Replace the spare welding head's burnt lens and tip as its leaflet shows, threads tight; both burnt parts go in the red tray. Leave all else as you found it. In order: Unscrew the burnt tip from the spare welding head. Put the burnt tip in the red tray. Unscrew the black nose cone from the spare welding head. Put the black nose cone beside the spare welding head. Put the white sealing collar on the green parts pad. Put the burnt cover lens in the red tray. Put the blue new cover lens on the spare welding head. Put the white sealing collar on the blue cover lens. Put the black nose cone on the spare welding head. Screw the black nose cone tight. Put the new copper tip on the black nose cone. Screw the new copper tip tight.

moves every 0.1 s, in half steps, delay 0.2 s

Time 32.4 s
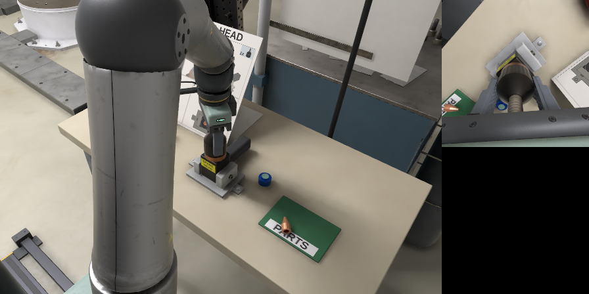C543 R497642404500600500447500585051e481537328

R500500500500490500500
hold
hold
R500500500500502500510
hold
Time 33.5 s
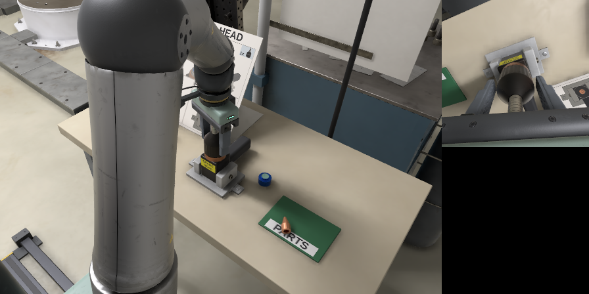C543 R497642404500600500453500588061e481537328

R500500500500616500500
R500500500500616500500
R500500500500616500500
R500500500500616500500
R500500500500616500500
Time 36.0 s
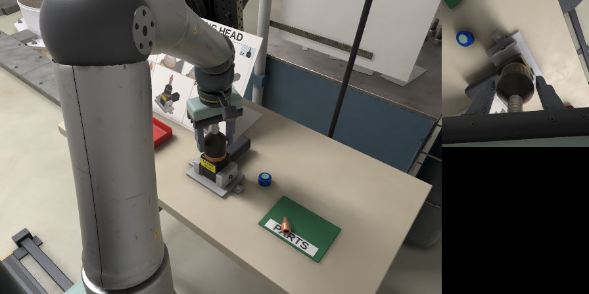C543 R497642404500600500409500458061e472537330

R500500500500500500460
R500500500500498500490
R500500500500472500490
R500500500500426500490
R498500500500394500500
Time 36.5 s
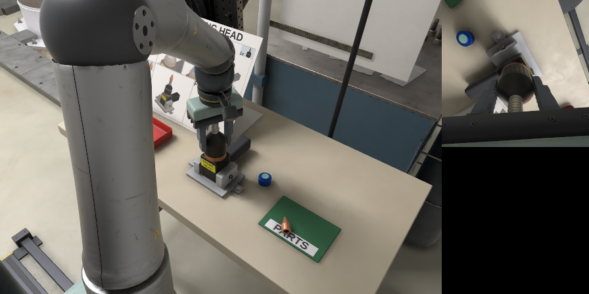C543 R497642404500600500413500450051e472537330

R498500500500386500500
R498500500500384500500
R498500500500384500500
R498500498500384498500
R498500498500384498500
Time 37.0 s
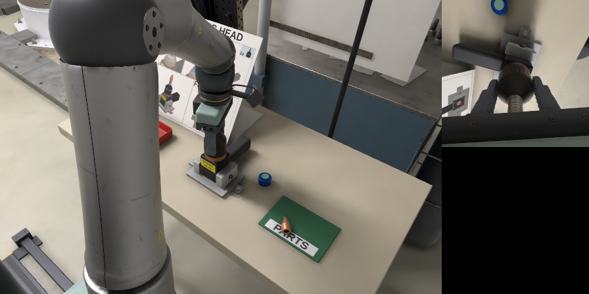C543 R497642405500600500492500400051e475537330

R498500498500384500500
R498500498498384500500
R498500498498384500500
R498500498500384500500
R500500498500384500500
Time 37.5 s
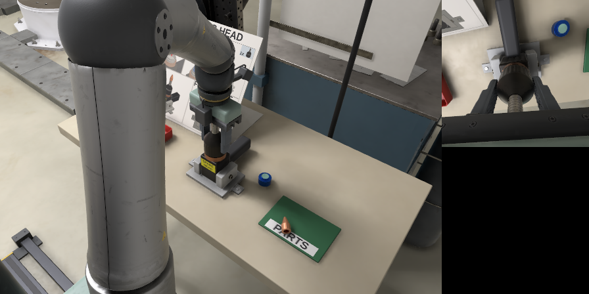C543 R497642405500600500591500459051e477537329

R500500498500384500500
R500500498500384498500
R500500498500384498500
R500500498500384498500e500500498
R500500498500384498500
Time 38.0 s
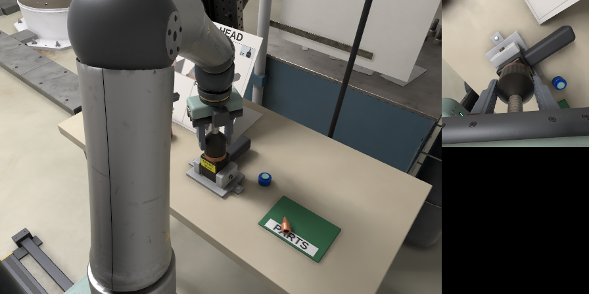C543 R497642405499600500577500564051e479537329

R500500498500384498500
R502500498500384500500
R502500498500384500500
R502500498500384500500
R500500500500410500500
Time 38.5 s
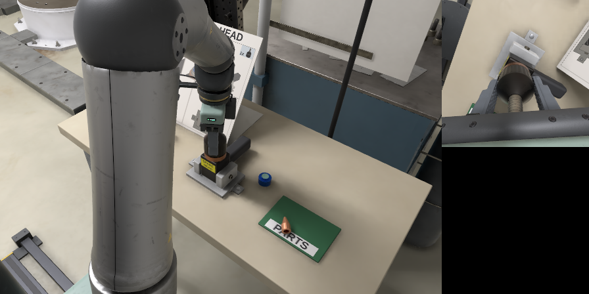C543 R497642404500600500476500597051e481537328

R500500500500458500500
hold
hold
R500500500502500500510
hold
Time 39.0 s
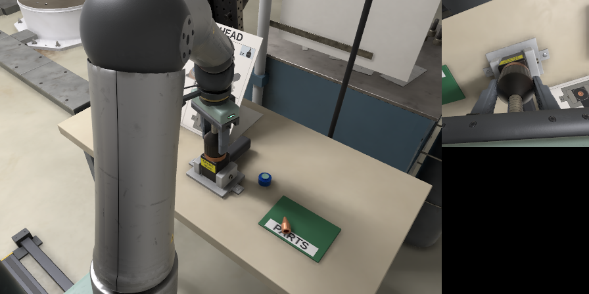C543 R497642404500600500439500579051e482537328

hold
hold
R500500500500510500500
R500500500500550500500
R500500500500594500500
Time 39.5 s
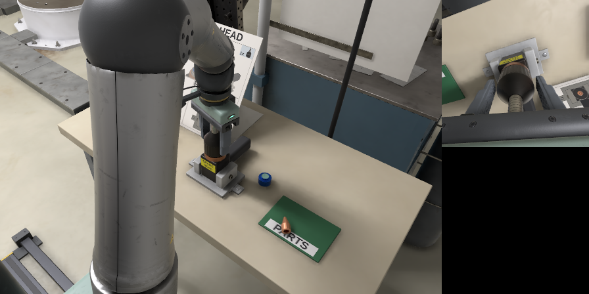C543 R497642404500600500440500580061e481537328

R500500500500612500500
R500500500500616500500
R500500500500616500500
R500500500500616500500
R500500500500616500500
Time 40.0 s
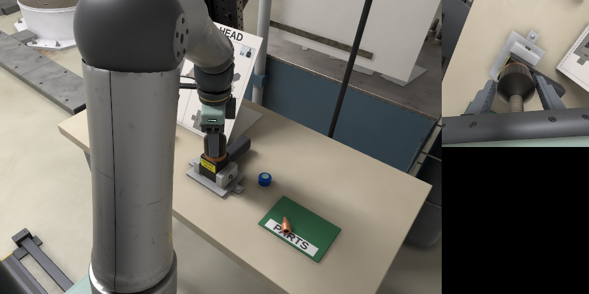C543 R497642404500600500538500592061e480537328

R500500500500616500500
R500500500500616500500
R500500500500616502500
R500500500500616502500e486500504
R500500500500616500500
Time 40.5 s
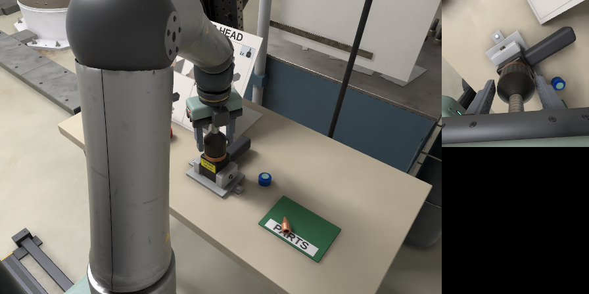C543 R497642404500600500599500517061e478537329

R498500500500616500500
R502500500500616500500
R502500500500614500500
R500500500500616500500
R500502500500616500500
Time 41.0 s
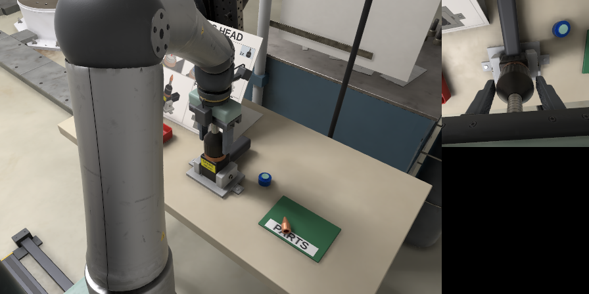C543 R497642404500600500558500419061e475537329

R500502500500616500500
R500500500500616500500
R500500500500616500500
R500500500500616500500
R500500500500608500500
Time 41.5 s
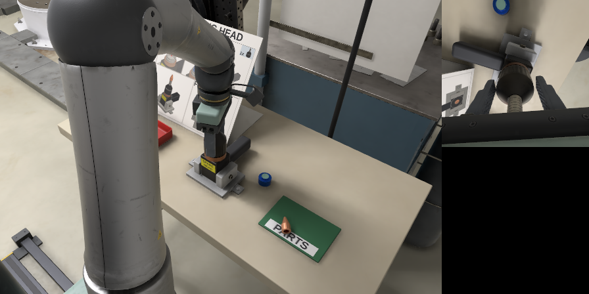C543 R497642404500600500443500418061e473537330

R498500500500566500500
R500500500500522500500
hold
hold
R500500500500498500460
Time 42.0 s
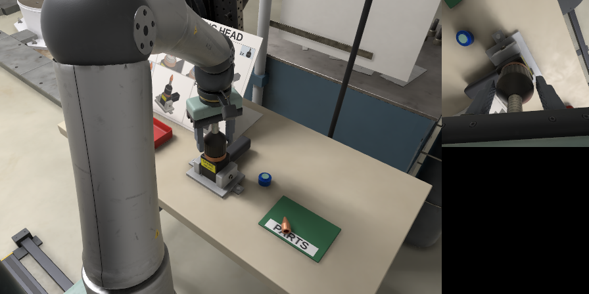C543 R497642404500600500409500458061e472537331

R500500500500498500460
R500500500500500500460
R500500500500500500490
R500500500500492500490
R500500500500450500490
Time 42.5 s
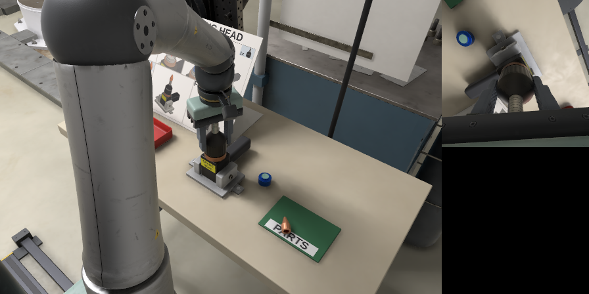C543 R497642404500600500410500457051e472537331

R500500500500406500500
R500500500500388500500
R498500500500384500500
R498500500500384500500
R498500498500384500500
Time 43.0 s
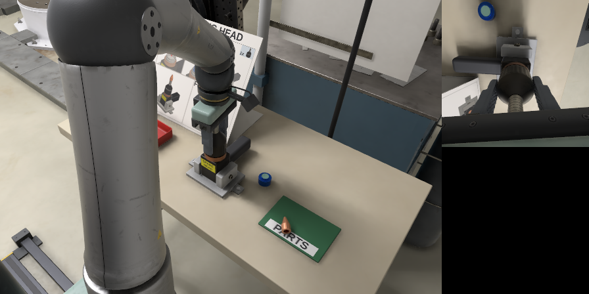C543 R497642405500600500470500405051e474537330

R498500498500384500500
R498500498500384500500
R498500498500384500500
R498500498500384500500
R498500498500384500500
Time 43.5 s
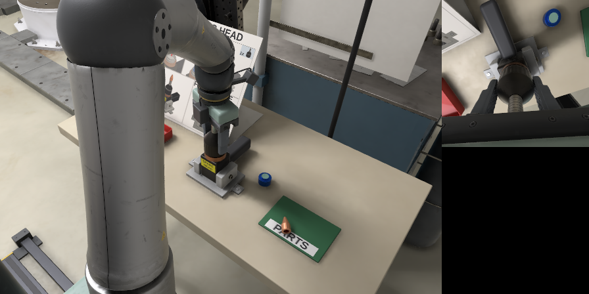C543 R497642405500600500573500431051e477537329

R500500498500382500500
R500500498500384500500
R500500498500384500500e500500498
R500500498500384500500
R500500498500384500500
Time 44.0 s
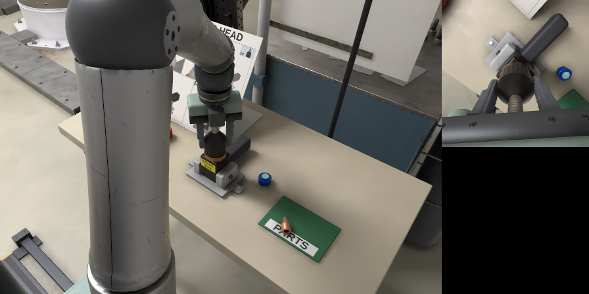C543 R497642405500600500594500535051e478537329

R500500498500384500500
R500500498500384500500
R500500498500384500500
R500500498500384500500
R500500498500384500500
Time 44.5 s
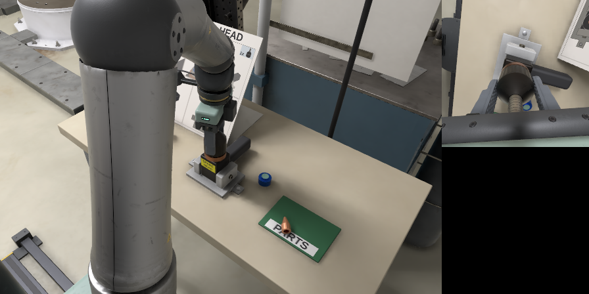C543 R497642405500600500509500600051e480537328

R500500498500392500500
R500500500500434500500
R500500500500478500500
hold
hold
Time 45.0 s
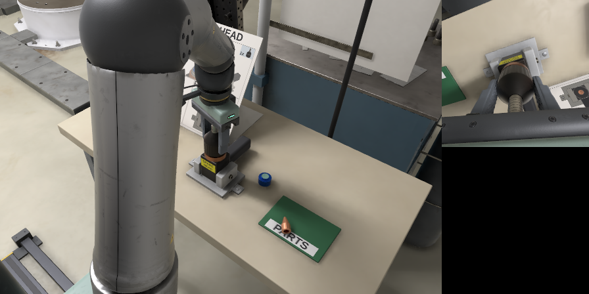C543 R497641404500600500439500579051e482537328

R500500500500500500510
hold
hold
hold
R500500500500508500500
R500500500500550500500
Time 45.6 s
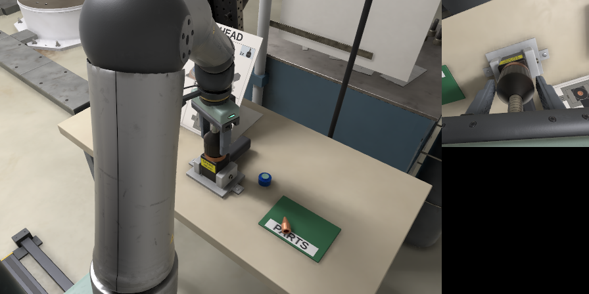C543 R497641404500600500439500579061e482537328

R500500500500594500500
R500500500500612500500
R500500500500616500500
R500500500500616500500
R500500500500616500500
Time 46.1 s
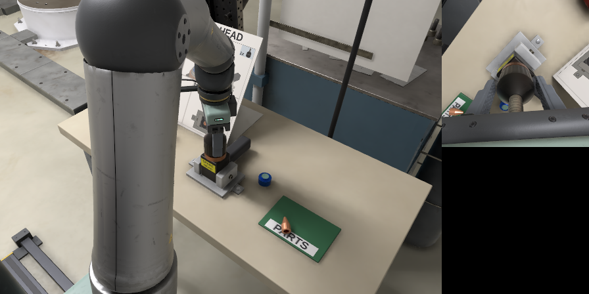C543 R497641404500600500505500600061e480537328

R500500500500616500500
R500500500500616500500
R500500500500616500500
R500500500500616500500
R500500500500616500500
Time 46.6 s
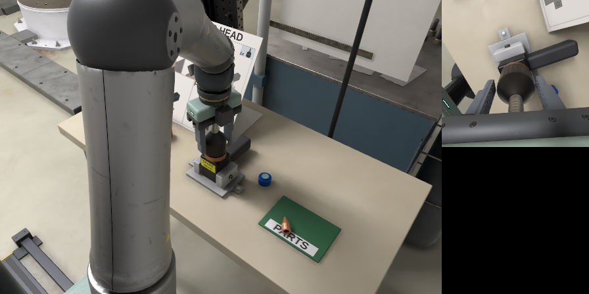C543 R497642404500600500596500528061e478537328

R500500500500616500500e486500504
R500500500500616502500
R500500500500614502500
R502500500500616500500
R500500500500616500500
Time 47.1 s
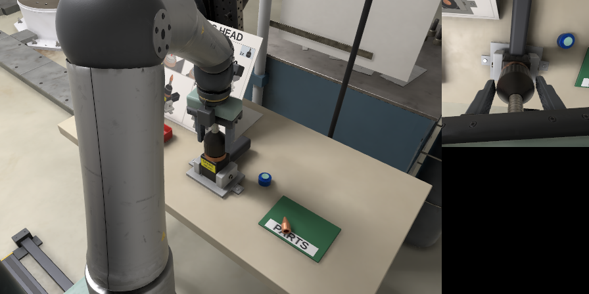C543 R497641404500600500567500426061e476537329

R500500500500616500500
R500500500500616500500
R498500500500616500500
R500500498500608500500
R500500500500566500500
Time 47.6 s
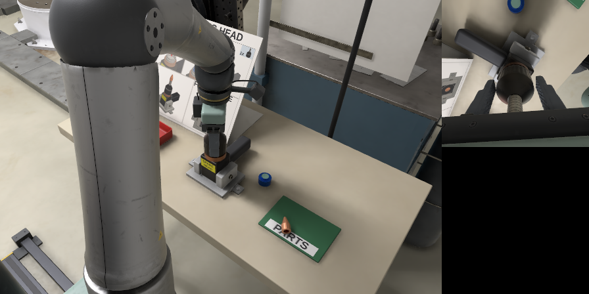C543 R497641404500600500473500404061e474537330

hold
R500500500500502500500
hold
R500500500500500500460
R500500500500500500460
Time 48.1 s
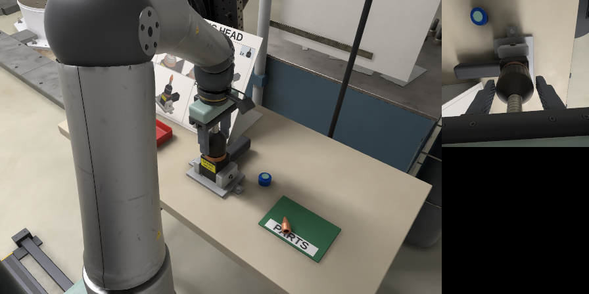C543 R497641404500600500437500422061e473537330

R500500500500500500460
R500500498500500500490
R500500498500492500490
R500500498500450500490
R500498498500406500500
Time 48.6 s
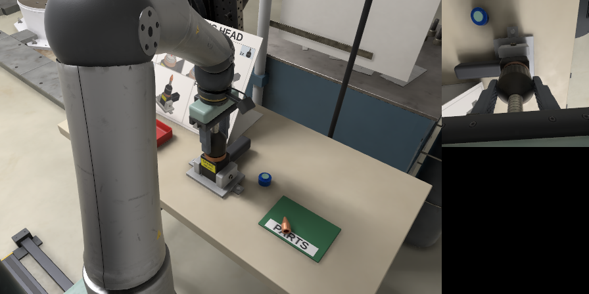C543 R497641405500600500439500421051e473537330

R500498498500386500500
R500498498500382500500
R500496498500382500500
R500496498500382500500
R500496498500382500500
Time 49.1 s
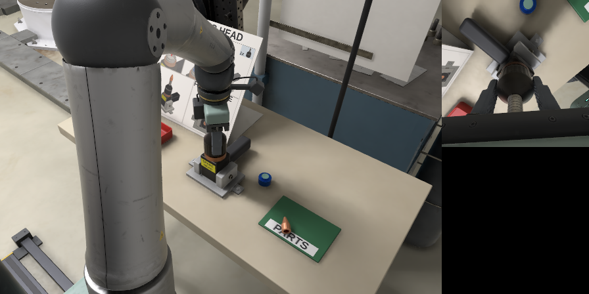C543 R497641405500600500535500406051e476537329

R500496498500382500500
R500496498500382500500
R500496498500384500500
R500496498500382500500
R500496498500382500500
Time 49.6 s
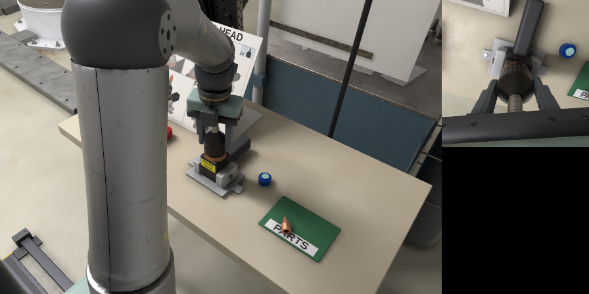C543 R497641405500600500600500502051e478537329

R500496498500382500500
R500496498500382500500
R500496498500382500500e498500498
R500496498500382500500
R500496498500382500500
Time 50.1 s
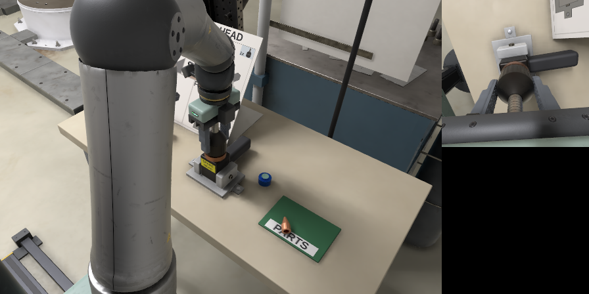C543 R497641405500600500552500586051e479537328

R500496498500382500500
R500496498500382500500
R500496498500390500500
R500496500500434500500
R500498500500478500500
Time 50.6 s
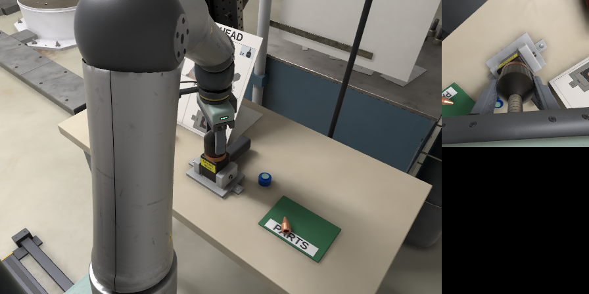C543 R497641404500600500447500585051e481537328

hold
hold
R500480500
R500458500
R500442500500510500500
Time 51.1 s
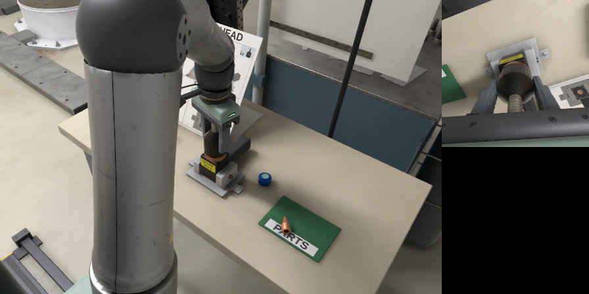C543 R497638404500600500439500579051e481537327

R496440504500522500500
R475462533500538500500
R451494561500552500500
R444528575500562500500
R447548569500568500500
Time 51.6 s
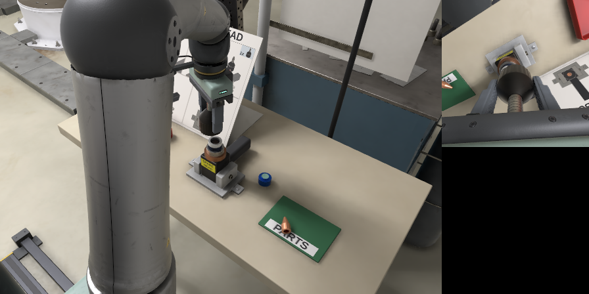C543 R490629414500600500469500595051e479537328

R453566563500572500500
R457576555502572500500
R465584545502570500500
R475588535502568500500e477534563
R486582520502554500500
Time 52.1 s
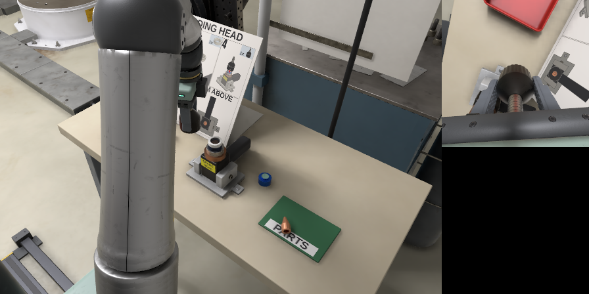C543 R479647428500600499530500595051e478545349

R494570506500536500500
R500552500500518500500
R500532500502506500500
R500514498
R500502500500500500500
